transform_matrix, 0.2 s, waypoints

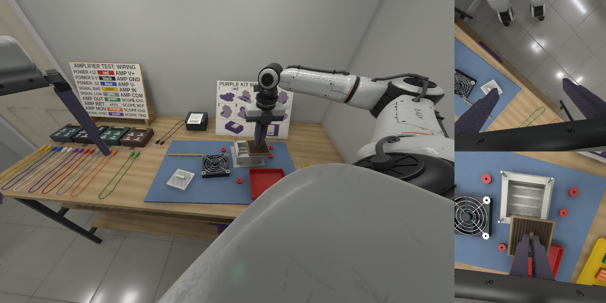R 363 -495 150, 1 -1 -100, -68 -73 0, 7. L 441 15 363, 0 0 -100, 0 100 0, 128. Base. Head -47 43. Camera 127 -60 550, 50 -53 -68, -73 -69 0
right matrix: 0.731 -0.682 0.006 0.363 -0.682 -0.731 -0.006 -0.495 0.008 0.000 -1.000 0.150; gripper: 0.007
left matrix: -1.000 -0.001 0.000 0.441 -0.001 1.000 0.000 0.015 0.000 0.000 -1.000 0.363; gripper: 0.128
base: 0.000 0.000 0.000
head: -0.812 0.749

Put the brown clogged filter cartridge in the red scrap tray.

right matrix: 0.744 -0.668 -0.001 0.282 -0.668 -0.744 0.004 -0.455 -0.004 -0.002 -1.000 0.144; gripper: 0.000
left matrix: -1.000 -0.001 0.001 0.441 -0.001 1.000 -0.001 0.015 -0.001 -0.001 -1.000 0.363
